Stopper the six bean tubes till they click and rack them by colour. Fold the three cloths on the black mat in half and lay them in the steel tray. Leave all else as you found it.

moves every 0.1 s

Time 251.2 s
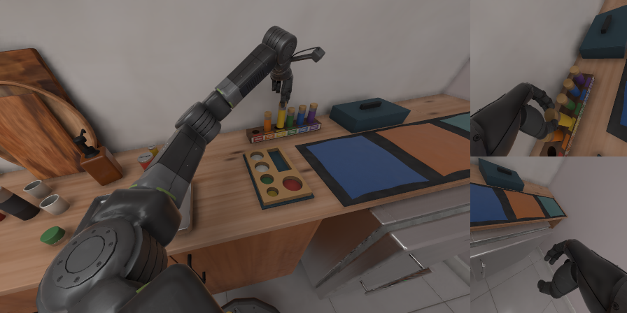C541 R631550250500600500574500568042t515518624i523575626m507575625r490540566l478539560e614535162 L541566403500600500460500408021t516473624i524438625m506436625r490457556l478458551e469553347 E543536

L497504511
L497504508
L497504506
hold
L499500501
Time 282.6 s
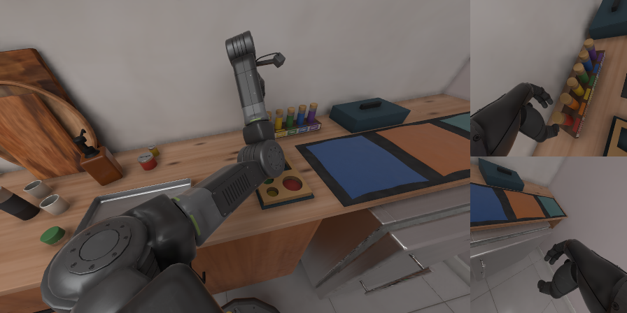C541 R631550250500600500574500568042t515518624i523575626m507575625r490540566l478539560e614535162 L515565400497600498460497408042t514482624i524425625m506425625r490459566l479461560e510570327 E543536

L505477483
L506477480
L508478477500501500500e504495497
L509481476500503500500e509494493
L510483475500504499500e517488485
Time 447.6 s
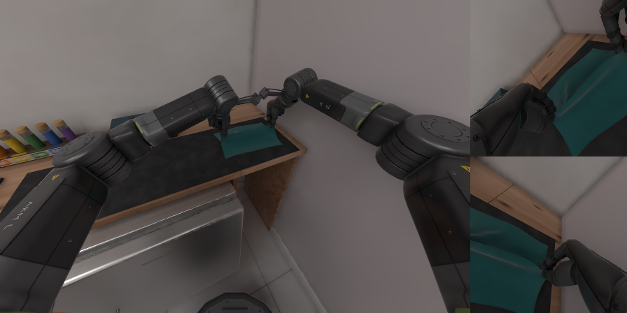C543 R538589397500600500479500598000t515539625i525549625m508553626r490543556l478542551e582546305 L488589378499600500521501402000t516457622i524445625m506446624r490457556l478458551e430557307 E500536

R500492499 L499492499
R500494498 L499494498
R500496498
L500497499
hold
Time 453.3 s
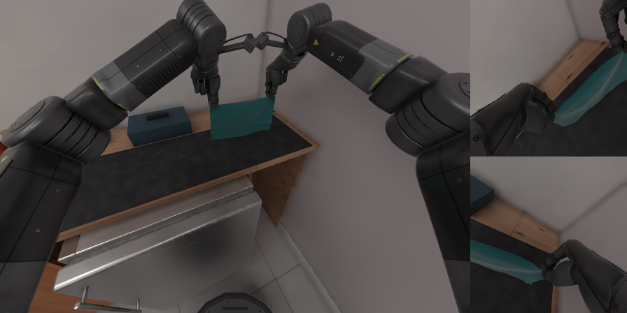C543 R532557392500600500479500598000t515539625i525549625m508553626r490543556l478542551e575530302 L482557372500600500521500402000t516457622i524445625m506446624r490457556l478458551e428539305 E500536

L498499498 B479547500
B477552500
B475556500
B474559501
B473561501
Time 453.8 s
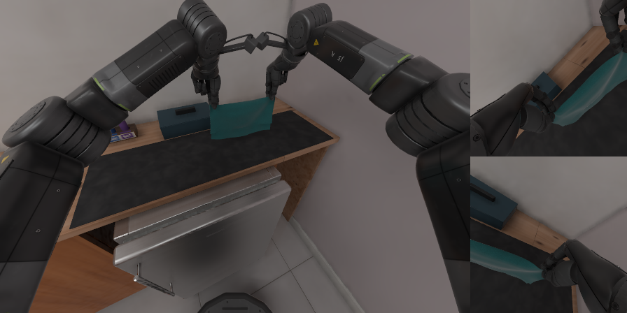C543 R532557392500600500479500598000t515539625i525549625m508553626r490543556l478542551e576530303 L483557372500600500521500402000t516457622i524445625m506446624r490457556l478458551e428539305 E500536

B472564500
B471565500
B470567500
B470568500
B471567500
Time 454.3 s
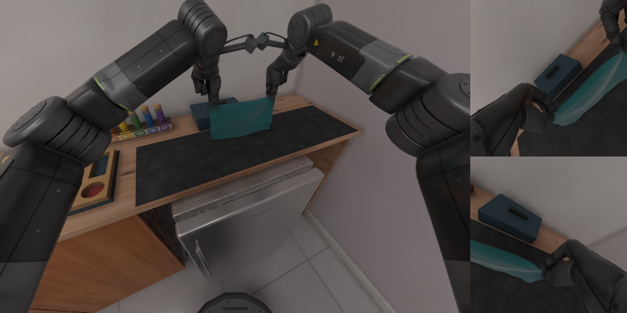C543 R532557392500600500479500598000t515539625i525549625m508553626r490543556l478542551e576530303 L483557372500600500521500402000t516457622i524445625m506446624r490457556l478458551e428539305 E500536

B470567500
B470566500
B471565500
B472564500
B474561500
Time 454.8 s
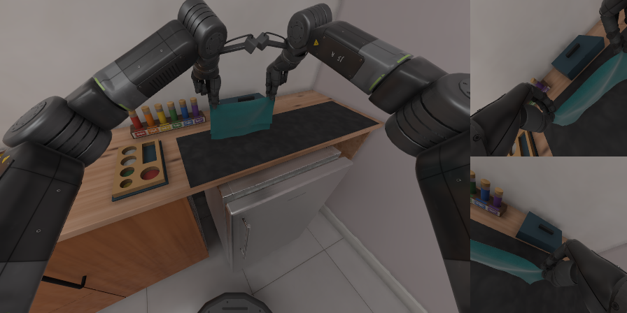C543 R532557392500600500479500598000t515539625i525549625m508553626r490543556l478542551e576530303 L483557373500600500521500402000t516457622i524445625m506446624r490457556l478458551e429539305 E500536

B475558501
B476554501
B477551500
B479547499
B481542500
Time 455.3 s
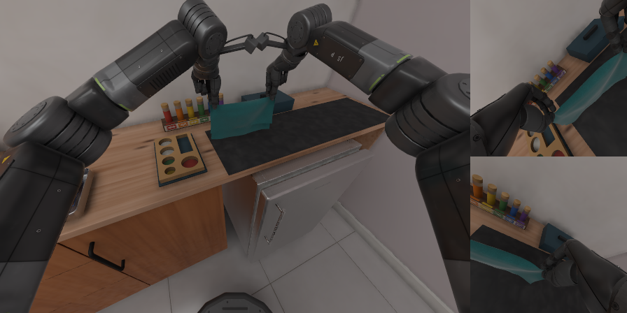C543 R532557392500600500479500598000t515539625i525549625m508553626r490543556l478542551e577530303 L483557373500600500521500402000t516457622i524445625m506446624r490457556l478458551e429539305 E500536

B484536501
B486532500
B489526500
B491520500
B494514500
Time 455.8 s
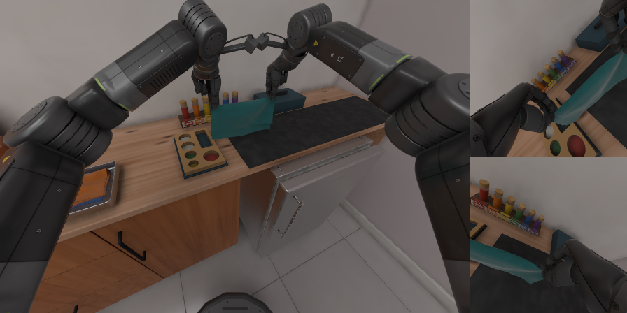C543 R532557392500600500479500598000t515539625i525549625m508553626r490543556l478542551e577530303 L483557373500600500521500402000t516457622i524445625m506446624r490457556l478458551e429539306 E500536

B496508500
B498505501
B498508505
B497517513
B494529522
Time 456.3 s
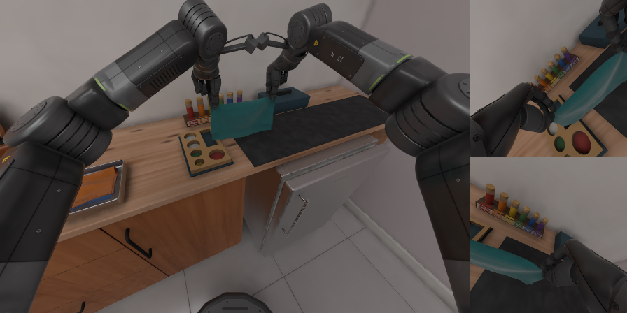C543 R532557392499600500479500598000t515539625i525549625m508553626r490543556l478542551e574530303 L482557372499600500521500402000t516457622i524445625m506446624r490457556l478458551e427539305 E500536

B491540530
B488549535
R497497497500500499500 B486555540
R502499498 B485561545
B484564548
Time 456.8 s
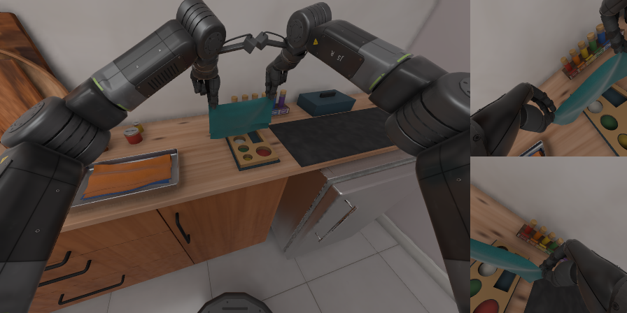C543 R532557392500600500479500598000t515539625i525549625m508553626r490543556l478542551e575530303 L482557372500600500521500402000t516457622i524445625m506446624r490457556l478458551e428539305 E500536

B484563547
B484562547
B485559544
B486554540
B488547535
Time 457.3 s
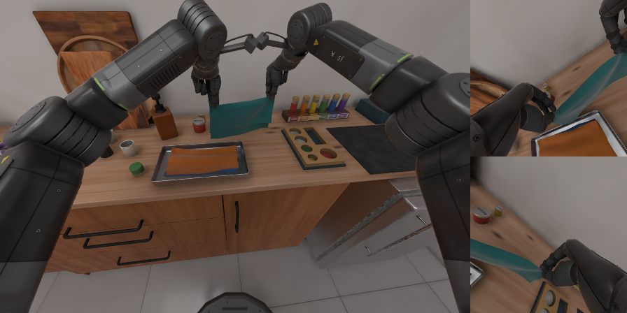C543 R532557392501600500479500598000t515540625i525549625m508553626r490543556l478542551e577530303 L483557372500600500521500402000t516457622i524445625m506446623r490457556l478458551e429539305 E500536

B491539529
B494529521
B496518513
hold
hold
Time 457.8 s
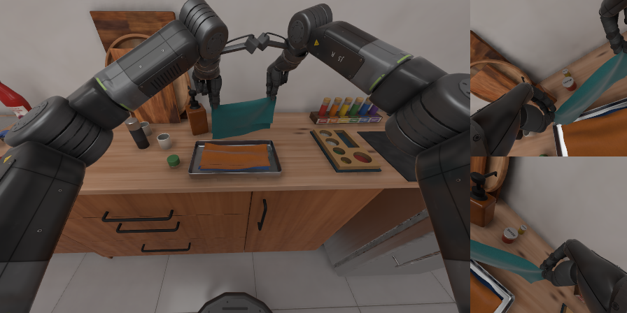C543 R533557392501600500479500598000t515540625i525549625m508553626r490543556l478542551e578530303 L484557373501600500521500402000t516457622i524445625m506446623r490457556l478458551e431539306 E500536

hold
hold
hold
hold
hold
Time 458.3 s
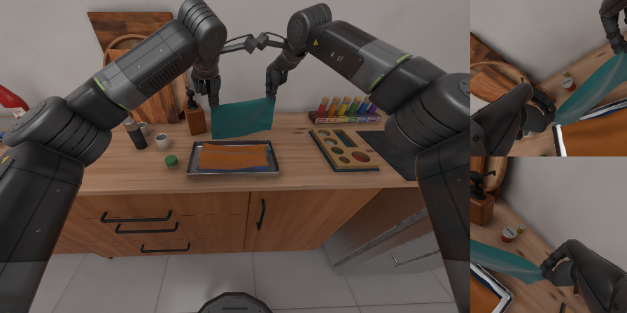C543 R532557392500600500479500598000t515540625i525549625m508553626r490543556l478542551e576530303 L483557372500600500521500402000t516457622i524445625m506446623r490457556l478458551e429539305 E500536

hold
hold
hold
hold
hold
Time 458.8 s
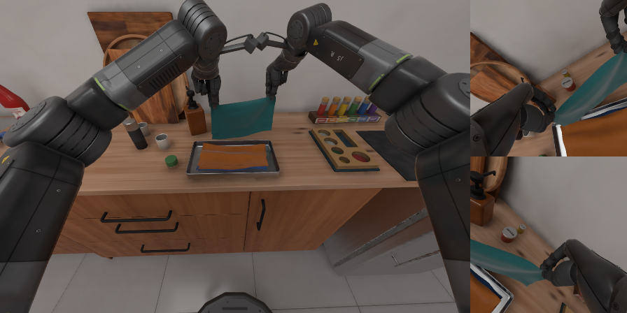C543 R532557392500600500479500598000t515540625i525549625m508553626r490543556l478542551e576530303 L483557373500600500521500402000t516457622i524445625m506446623r490457556l478458551e428539305 E500536

hold
hold
hold
hold
hold
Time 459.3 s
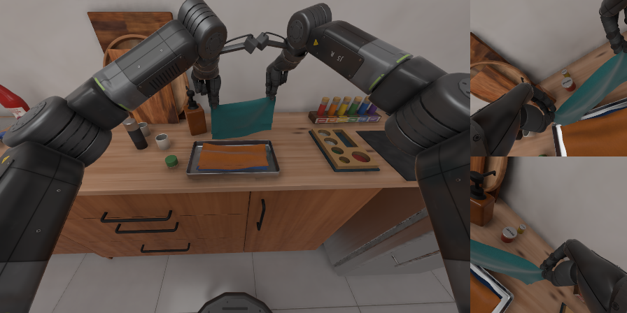C543 R532557392500600500479500598000t515540625i525549625m508553626r490543556l478542551e576530303 L483557373500600500521500402000t516457622i524445625m506446623r490457556l478458551e428539305 E500536

hold
hold
hold
hold
hold
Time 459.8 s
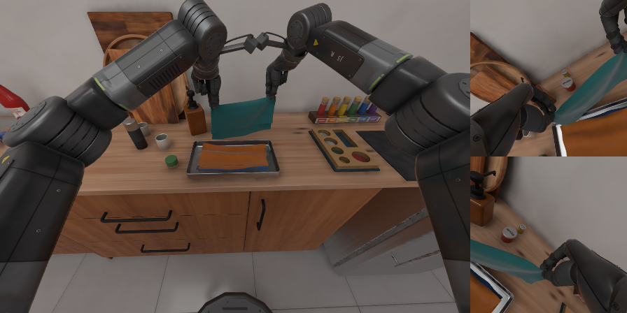C543 R532557392500600500479500598000t515540625i525549625m508553626r490543556l478542551e576530303 L483557372500600500521500402000t516457622i524445625m506446623r490457556l478458551e429539305 E500536

hold
hold
hold
hold
hold
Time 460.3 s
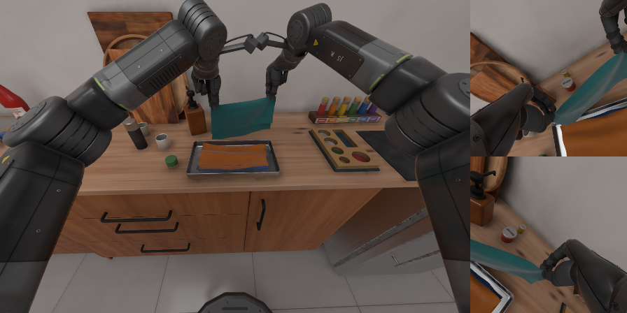C543 R532557392500600500479500598000t515540625i525549625m508553626r490543556l478542551e576530303 L483557372500600500521500402000t516457622i524445625m506446623r490457556l478458551e429539305 E500536

R499499497 L499499498
R499499495 L498499497
R499499492500501500500 L498499495500501500500
R499499490 L498499494500502500500
R498499488500501500500 L497500492500502500500
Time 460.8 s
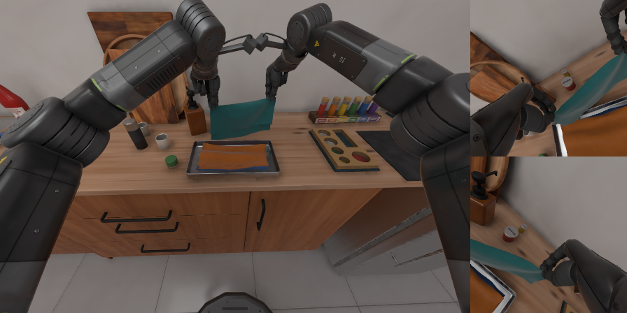C543 R532557390500600500480500598000t515540625i525549625m508553626r490543556l478542551e578530302 L482557371500600500520500402000t516457622i524445625m506446623r490457556l478458551e427540305 E500536

R498499487500501500500 L496500492500502500500
R497499486500502500500 L496500491500502500500
R497500485500502500500 L496500490500503500500
R497500484500502500500 L496500490500503500500
R498500483500502500500 L495500490500503500500
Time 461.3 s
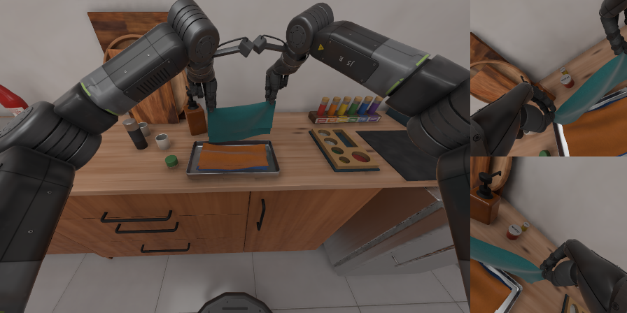C543 R530557384500600500482500598000t515540625i525549625m508553626r490543556l478542551e584529300 L480557368500600500516500401000t516457622i524445625m506446623r490457556l478458551e423541304 E500536

R497500483500502500500 L496500490500503500500
R497500483 L496500490500503500500
R497500484500502500500 L496500490500503500500
R497500484 L496500490
R497500484499502500500 L496500490500502500500
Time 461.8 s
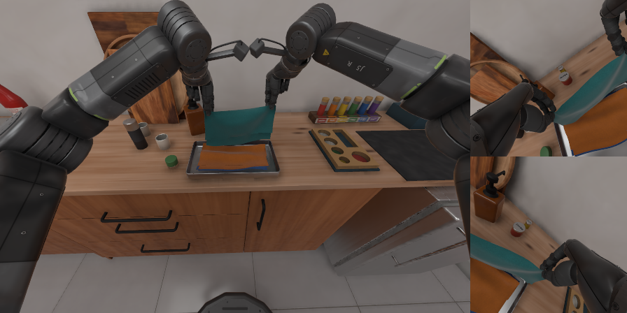C543 R529558376500600500486500599000t515540625i525549625m508553626r490543556l478542551e588528298 L479558363500600500511500401000t516457622i524445625m506446623r490457556l478458551e418542303 E500536

R497499484499502500500 L496500490499503500500
R497499484500502500500 L496500490499503500500
R497500484500502500500 L495500490500503500500
R497500484 L496500490500503500500
R497500484500502500500 L496499490500503500500
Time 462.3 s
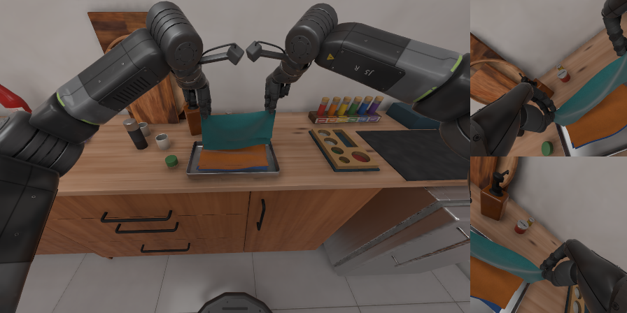C543 R528558369500600500489500599000t515540625i525549625m508553626r490543556l478542551e592527296 L477558359500600500507500400000t516457622i524445625m506446623r490457556l478458551e414544302 E500536

R497500484500502500500 L496499490500503500500
R497500484500502500500 L496500490500503500500
R497499484 L496500490500503500500
R498499484500502500500 L496500490500502500500
R498500484 L496500490500502500500
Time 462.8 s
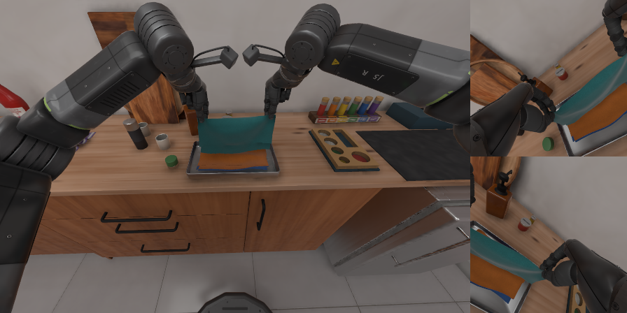C543 R527559362500600500492500600000t515540625i525549625m508553626r490543556l478542551e594526294 L475559355500600500502500400000t516457622i524445625m506446624r490457556l478458551e411545300 E500536

R497500484500502500500 L496500490500503500500
R497500484 L496500490500503500500
R497500484500502500500 L496500490500503500500
R497500485 L497500491
R498499486499502500500 L497500492500502500500
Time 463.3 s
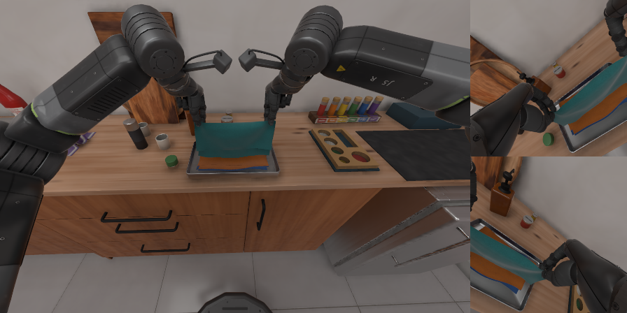C543 R526560355500600500495500600000t515540625i525549625m508553626r490543556l478542551e596525293 L473559350500600500498500400000t516457622i524445625m506446624r490457556l478458551e407546299 E500536

R498499488 L497499493500502500500e493498496
R498500490500501500500 L497499493500502500500
R498500491500501500500 L498499494500502500500
R499499492 L499500495
R499499494 L499499497
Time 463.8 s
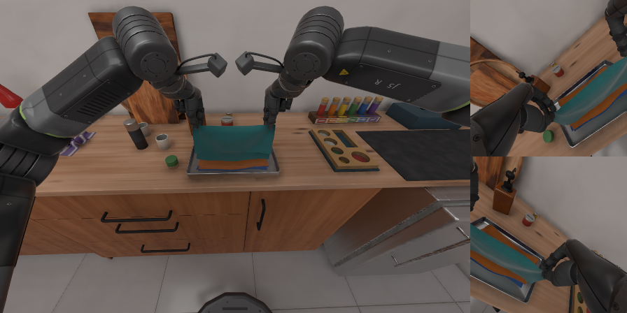C543 R525560350500600500497500600000t515540625i525549625m508553626r490543556l478542551e597525292 L472560348500600500495500400000t516457622i524445625m506446624r490457556l478458551e405546298 E500536

R500499496 L499499497
R500499497
R500499498
L500499499500501500500
hold
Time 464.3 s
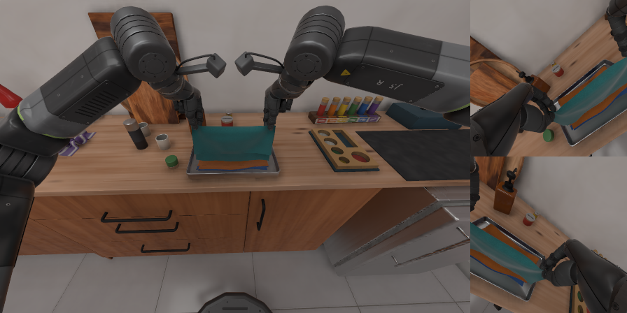C543 R525560349500600500497500600000t515540625i525549625m508553626r490543556l478542551e597525292 L472560347500600500494500400000t516457622i524445625m506446624r490457556l478458551e404546297 E500536

hold
hold
hold
hold
hold
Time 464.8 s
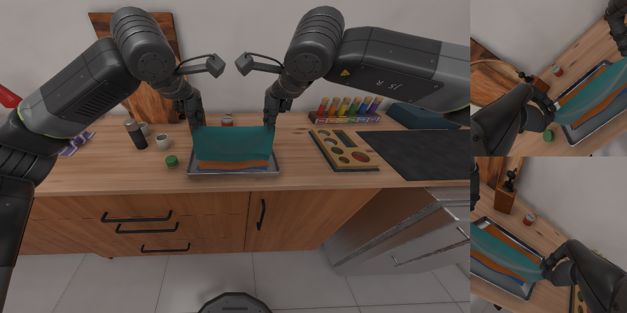C543 R525560349500600499497501600000t515540625i525549625m508553626r490543556l478542551e597525292 L472560347500600500494500400000t516457622i524445625m506446624r490457556l478458551e404546297 E500536

hold
hold
R500499498 L500499498
R500500497 L500500497
R500501495 L500501496
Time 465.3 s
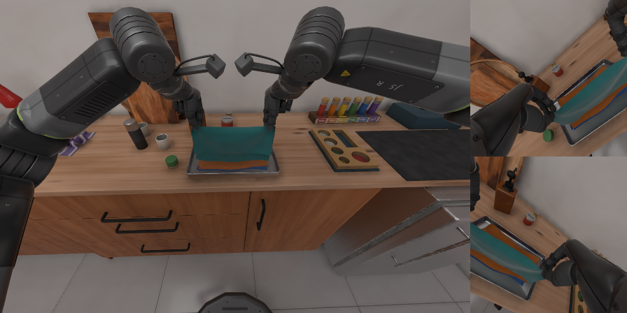C543 R525560349500600500497500600000t515540625i525549625m508553626r490543556l478542551e597525292 L472560347500600500494500400000t516457622i524445625m506446624r490457556l478458551e404547297 E500536

R500501495 L500502495
R500502494 L500503495
R500503494 L500504495
R500504494 L500504495
R500503495 L500504495
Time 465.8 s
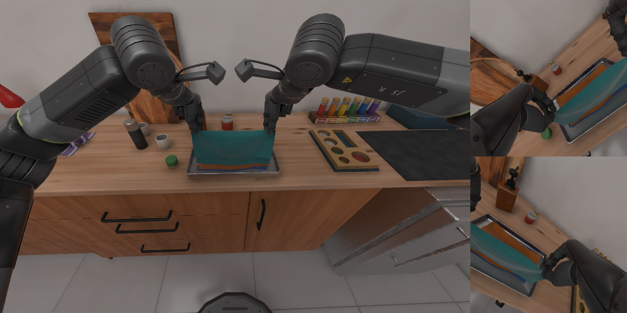C543 R525562347500600500497500600000t515540625i525549625m508553626r490543556l478542551e598525292 L472562345500600500494500400000t516457622i524445625m506446624r490457556l478458551e403548297 E500536

R500503496 L499504496
R500504497 L499505497
R500505497 L500505497
R500505498 L500505497
R500504498 L500505498
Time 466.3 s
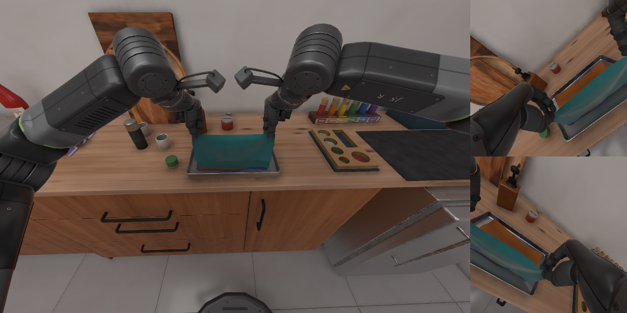C543 R524565346500600499497501600000t515540625i525549625m508553626r490543556l478542551e599526292 L472565344500600500494500400000t516457622i524445625m506446624r490457556l478458551e402549296 E500536

R500505498 L500505498
R500505499 L500505499
R500505500e499499500 L500505499
R500504500 L500505500
R500504500 L500505501
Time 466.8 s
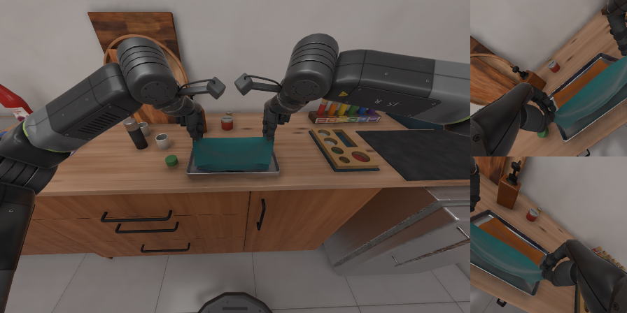C543 R524567346500600499497501600000t515540625i525549625m508553626r490543556l478542551e599526292 L472568344500600500494500400000t516457622i524445625m506446624r490457556l478458551e401551296 E500536

R500503501 L500504502
R500504502 L500504502
R500503502 L500503502
R500502502 L500502502
R500501501 L500501501
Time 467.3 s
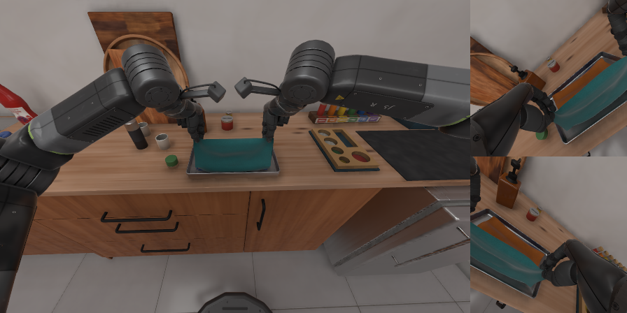C543 R524569347500600499497501600000t515540625i525549625m508553626r490543556l478542551e599527292 L472570346500600500494500400000t516457622i524445625m506446624r490457556l478458551e401552296 E500536

L500501500
R500500500
hold
hold
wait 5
R500500499501501500500
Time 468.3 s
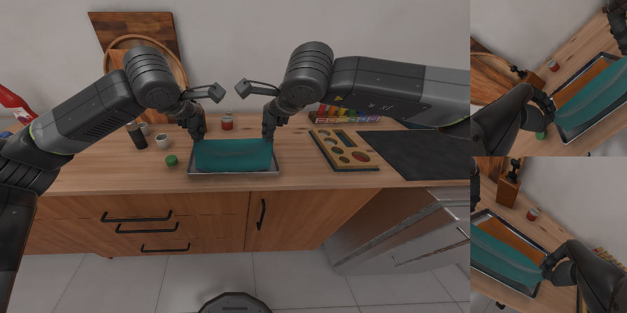C543 R524569347500600499497501600000t515540625i525549625m508553626r490543556l478542551e599528292 L472570346500600500494500400000t516457622i524445625m506446624r490457556l478458551e401553296 E500536

L501500500
R500502500 L501502501501500500500
R500503501 L500504501
R500505502501500500500 L500504501501500500500
R500504502 L500504501501500500500
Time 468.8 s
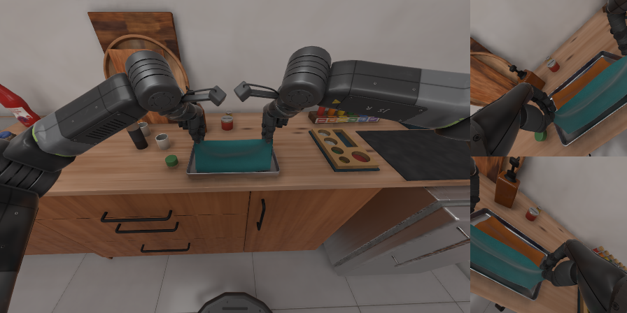C543 R524571348500600501498499600000t515540625i525549625m508553626r490543556l478542551e599528293 L472572347500600501494501400000t516457622i524445625m506446624r490457556l478458551e401554296 E500536

R500504501502500500500 L500504502502500500500
R501504501 L500504502
R500504501 L500504502
R500504502501500500500 L500504502501500500500
R500504503 L500504502
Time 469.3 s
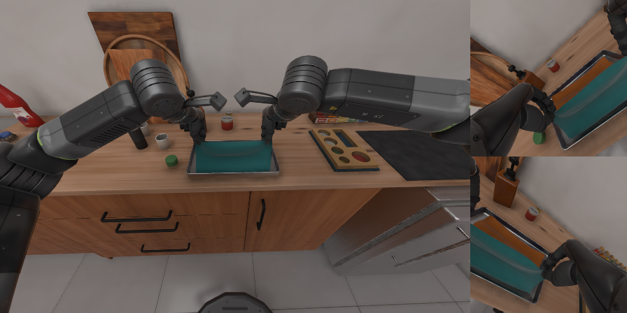C543 R524574349500600502498498600000t515539625i525549625m508553626r490543556l478542551e599530293 L472575348500600503494503400000t516457622i524445625m506446624r490457556l478458551e401555296 E500536

R500504502502500500500 L500504502502500500500
R500504502 L500503502
R500504502 L500503502
R500504503501500500500 L499503502501500500500
R500504503 L499504503
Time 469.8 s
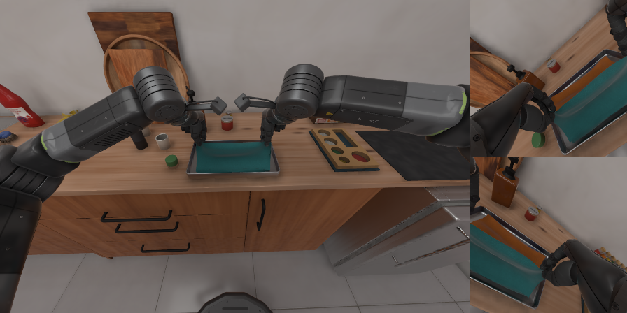C543 R524576351500600504498496600000t515539625i525549625m508553626r490543556l478542551e599531294 L472577350500600505494505400000t516457622i524445625m506446624r490457556l478458551e401557296 E500536

R500504503502500500500 L500504503502500499500
R500503502 L500504503
R500502501 L500503502
R500501501501500500500 L500502501
R500501501 L500500500501500500500
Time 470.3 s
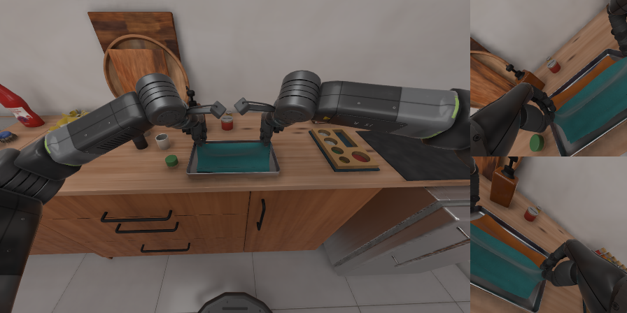C543 R524578353500600506498494600000t515539625i525549625m508553626r490543556l478542551e599532294 L472579351501600506494506400000t516457622i524445625m506446624r490457556l478458551e400558295 E500536

R500501501 L500500500
hold
hold
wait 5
R500499499 L500499500
R500500500501500500500 L500500501
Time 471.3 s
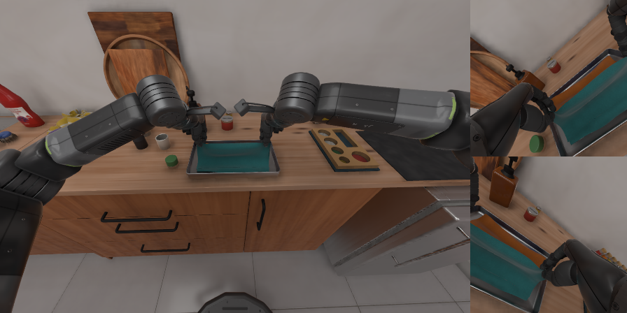C543 R524579353500600507498493600000t515539625i525549625m508553626r490543556l478542551e599533294 L472579352501600507494507400000t516457622i524445625m506446624r490457556l478458551e400559295 E500536

R500501502 L501501501501500500500
R500503502502500500500 L501503502502500500500
R500503503 L500503503502500500500
R500504504502500500500 L499504504502500500500
R500504505502500500500 L499504504502500500500
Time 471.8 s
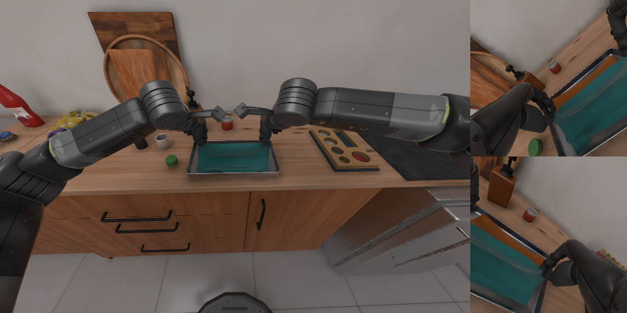C543 R524580356500600510498490600000t515539625i525549625m508553626r490543556l478542551e598534295 L472581354501600510494510401000t516457622i524445625m506446623r490457556l478458551e400560295 E500536

R500505504502500500500 L500504504502500500500
R500505504503500500500 L500504504503500500500
R500505504 L500504504
R500504504503500500500 L500504504503500500500
R500504504 L500504504
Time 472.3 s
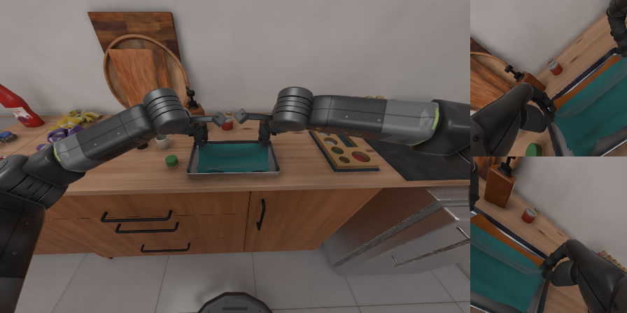C543 R524583358500599514498486599000t515539625i525549625m508553626r490543556l478542551e598536295 L472584357501599514494514401000t516457622i524445625m506446623r490457556l478458551e400562295 E500536

R500504504502500500500 L500505504502500500500e499501499
R500504504502500500500 L500505504502500500500
R500504504503500500500 L500504505503500500500
R500505504503500500500 L499504504503500500500
R499505504503500500500 L500504504
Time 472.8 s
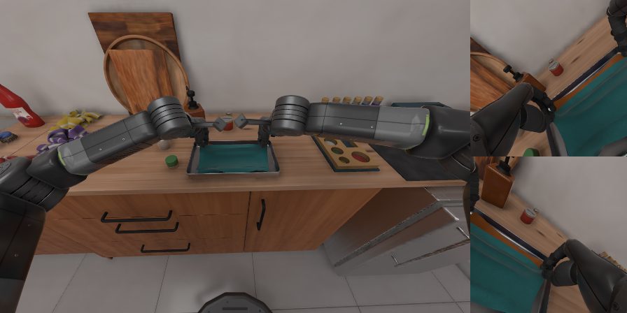C543 R524586361500598517497483598000t515539625i525549625m508553626r490543556l478542551e598537296 L471587359501598517494517402000t516457622i524445625m506446623r490457556l478458551e399563295 E500536

R500504505 L500504504502500499500
R500504505502500500500 L500504504503500499500
R500504504502500500500 L499505504
R499505503503500501500 L500504504503500500500
R500504504503500501500 L500504504
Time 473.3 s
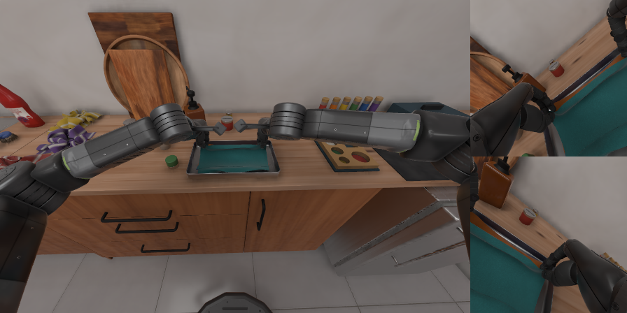C543 R524589364499598521498479598000t515539625i525549625m508553626r490543556l478542551e598539297 L471589362501598521494521402000t516457622i524445625m506446623r490457556l478458551e399565294 E500536

R500504504502500500500 L500503504502500500500
R501503503502500500500 L500503503502500500500
R500503502 L500503502502500500500
R500502501502500500500 L500502501
R500501501 L500501501501500500500
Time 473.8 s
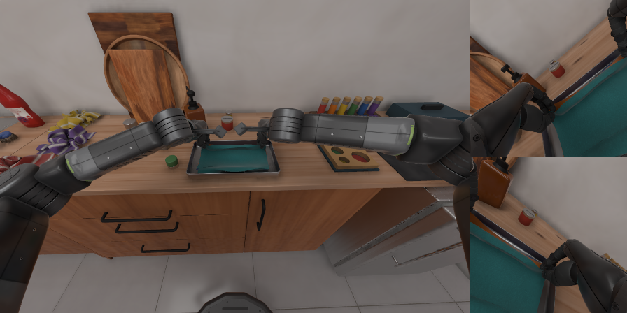C543 R524591365499597524498476597000t515539625i525549625m508553626r490543556l478542551e597541297 L471591364501597524494524403000t516457622i524445625m506446623r490457556l478458551e399566294 E500536

hold
R500500500 L500500500
hold
hold
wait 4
R500499501499500500500 L500499500499500500500
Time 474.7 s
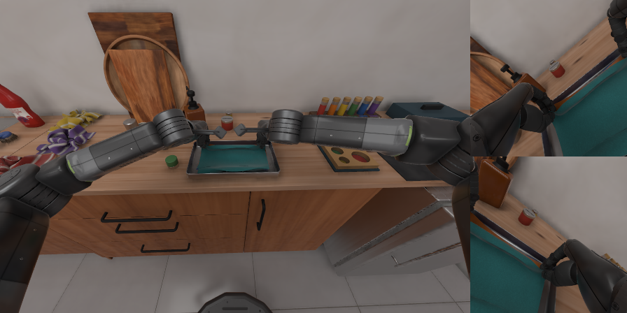C543 R524591366499597524498476597000t515539625i525549625m508553626r490543556l478542551e597541297 L471591364501597524494524403000t516457622i524445625m506446623r490457556l478458551e399567294 E500536

R500500502497500500500 L500500502497500500500
R500501504495500500500 L501501504495500500500
R500501504494500500500 L501501504494500500500
R500501505494500500500 L501501504494500500500
R500501504494500500500 L500501504494500501500
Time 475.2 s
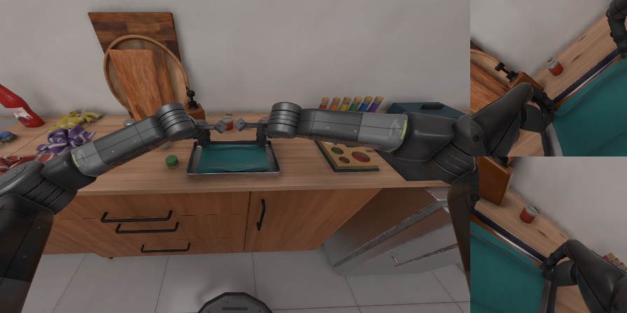C543 R524592368500599516497484599000t515539625i525549625m508553626r490543556l478542551e595541298 L471592366501599516494516402000t516457622i524445625m506446623r490457556l478458551e401566295 E500536

R500501504495500500500 L499501504495500501500
R500501503496500500500 L500500503496500500500
hold
hold
hold
Lt502485494i497509496
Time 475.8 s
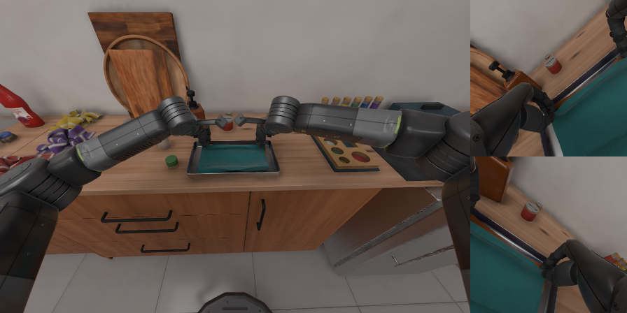C543 R524593369500599511497489599000t515539625i525549625m508553626r490543556l478542551e594541299 L471593367501599511494511401000t516457622i524445625m506446623r490457556l478458551e403565297 E500536

Rt502517493i497495497m498493495r500499502l500499501 Lt501491497i498504498m500502499r500501502l501501501
Rt501501497i499507500m498504498r500499504l501499503 Lt500505501i499496500m500494501r500501504l501501503
Rt501490499i499514500m499511499r500498508l501498507 Lt500514502i500490500m500489502r500501506l501502507
Rt501487500i499515500m499512500r500499505l500499505 Lt499516502i500490500m500489501r500501504
Rt500488501 Lm500494501
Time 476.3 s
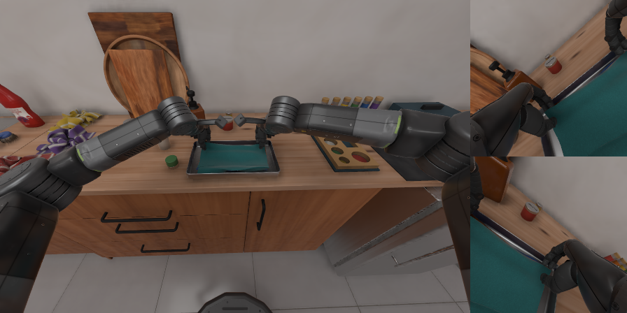C543 R524593369500599511497489599019t515530624i524564625m506564625r490541563l479539557e594541299 L471593367501599511494511401020t515470624i524435625m506435625r490459562l479460558e403565297 E500536

Rt500495501i500504500r500500502l500500502 Lt500504500i500498500r500500502l500500502
Rt500499500l501499502 Lr500500502
Rr500500502l500500502 Lr500500502
R501498499m500499500r500500502 L500498500r500500502
Rl500500501
R500498499 Lr500501501
R500498499 L500498499
